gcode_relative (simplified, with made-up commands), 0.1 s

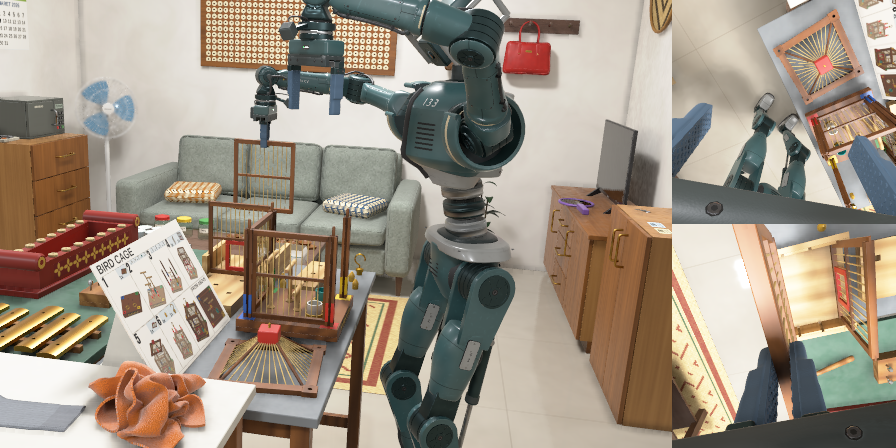R 444 -515 414, 1 0 -100, 39 92 0, 11. L 460 330 597, 0 0 -100, 48 -88 0, 110. Base. Camera 714 1606 689, -23 -94 -24, -97 22 5

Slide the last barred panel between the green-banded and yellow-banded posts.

T1 G91 G1 X-2.9 Y12.4 Z18.9 A0.0 B0.0 C0.0 S0.1
